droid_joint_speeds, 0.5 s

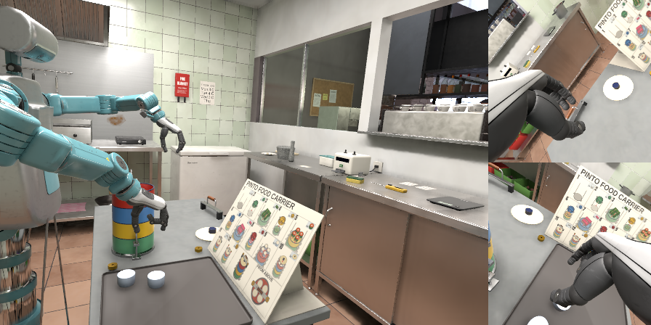R joints 73 79 -100 130 29 -45 85, 402 -280 940, 1 23 -97, 100 -7 0, 37, tips 15 11 125, 15 83 126, 6 43 74. L joints 99 38 -88 101 66 -69 51, 548 121 1117, 0 0 -100, -96 29 0, 34, tips 15 -22 124, 21 -71 125, 4 -71 125. Torso joints 370. Base. Camera 273 -1104 1279, 45 88 -16, 89 -45 6

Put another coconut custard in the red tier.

[-0.32, -0.17, -0.14, -0.48, -0.63, 0.22, 0.70, 0.60, 0.000, -0.002, 0.000, 0.000, 0.000, 0.000, 0.000, 0.000, 0.000, 0.00, 0.00, 0.00, 0.00, 0.00, 0.00, 0.00, 0.64, 0.000, 0.000, 0.000, 0.000, 0.000, 0.000, 0.000, 0.000, 0.000, 0.000, 0.000, 0.000, 0.000]
